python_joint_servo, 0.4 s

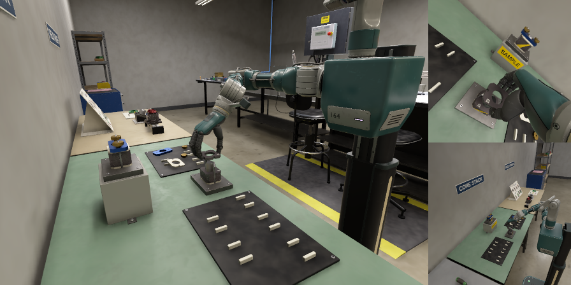R joints 89 77 -93 134 54 -67 63, 454 -223 108, 1 1 -100, 100 2 1, 51, tips 15 12 124, 21 79 125, 4 78 125, -12 78 122, -27 74 110. Torso joints 691. Base. Camera 780 460 390, -43 -85 -31, -89 46 -3
arm.servo_j([1.545, 1.348, -1.628, 2.332, 0.939, -1.168, 1.100])
arm.gripper.move(0.051)
arm.move_thumb(0.015, 0.012, 0.124)
arm.move_index(0.021, 0.079, 0.125)
arm.move_middle(0.004, 0.078, 0.125)
arm.move_ring(-0.012, 0.078, 0.122)
arm.move_little(-0.027, 0.074, 0.110)
torso.move(0.691)
base.move(0.000, 0.000, 0.000)

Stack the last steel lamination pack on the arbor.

arm.servo_j([1.543, 1.358, -1.628, 2.332, 0.942, -1.168, 1.088])
arm.gripper.move(0.036)
arm.move_thumb(0.013, 0.027, 0.122)
arm.move_index(0.021, 0.070, 0.124)
arm.move_middle(0.004, 0.073, 0.124)
arm.move_ring(-0.013, 0.076, 0.122)
